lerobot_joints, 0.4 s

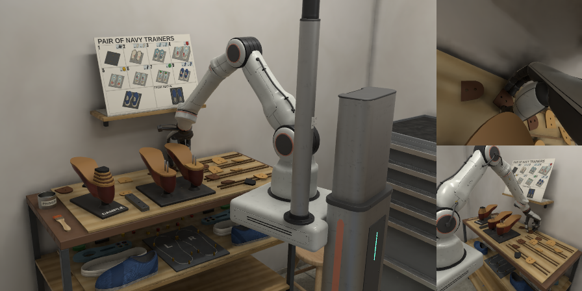R joints 6 36 99 -58 20 64, 735 -105 32, -3 -1 -100, 88 -47 -2, 44, tips 21 36 177, 34 104 178, 9 98 178, -14 57 94, -30 55 85. Torso joints 530. Base. Camera -719 1252 717, 64 -72 -29, -75 -67 0
{"j1.pos": 5.9, "j2.pos": 36.3, "j3.pos": 99.2, "j4.pos": -58.1, "j5.pos": 20.4, "j6.pos": 64.2, "grip.pos": 32, "thumb_x.pos": 21.1, "thumb_y.pos": 35.6, "thumb_z.pos": 177.3, "index_x.pos": 33.8, "index_y.pos": 103.9, "index_z.pos": 177.7, "middle_x.pos": 8.8, "middle_y.pos": 97.9, "middle_z.pos": 178.1, "ring_x.pos": -14.2, "ring_y.pos": 57.2, "ring_z.pos": 93.7, "little_x.pos": -30.2, "little_y.pos": 55.4, "little_z.pos": 85.0, "t1.pos": 529.6, "forward.pos": 0.0, "left.pos": 0.0, "turn_left.pos": 0.0}

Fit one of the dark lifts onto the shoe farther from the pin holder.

{"j1.pos": 5.8, "j2.pos": 36.1, "j3.pos": 99.2, "j4.pos": -58.1, "j5.pos": 20.5, "j6.pos": 64.2, "grip.pos": 18, "thumb_x.pos": 21.1, "thumb_y.pos": 44.5, "thumb_z.pos": 176.5, "index_x.pos": 33.8, "index_y.pos": 104.5, "index_z.pos": 177.7, "middle_x.pos": 8.8, "middle_y.pos": 98.1, "middle_z.pos": 178.0, "ring_x.pos": -14.6, "ring_y.pos": 57.3, "ring_z.pos": 93.4, "little_x.pos": -30.3, "little_y.pos": 55.5, "little_z.pos": 85.2, "t1.pos": 529.4, "forward.pos": 0.0, "left.pos": 0.0, "turn_left.pos": 0.0}
